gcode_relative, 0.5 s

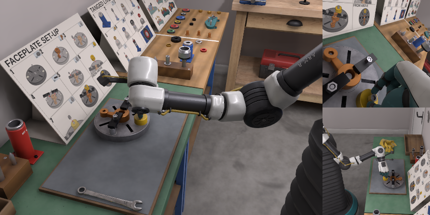R 442 -478 79, 0 0 -100, -14 -99 0, 6, tips 15 32 124, 17 61 126, 6 45 63, -10 42 56, -22 41 51. Base. Camera 520 268 633, -15 -80 -58, -98 19 0

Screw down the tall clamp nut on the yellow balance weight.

G91 G1 X-1.1 Y-0.4 Z0.0 A0.2 B-0.2 C52.7 S9.2
M100 (thumb) 0.0 -0.9 0.0
M100 (index) -0.9 1.9 -1.0
M100 (middle) 0.0 -1.2 6.6
M100 (ring) 0.1 -1.2 6.0
M100 (little) -0.1 -1.0 4.4
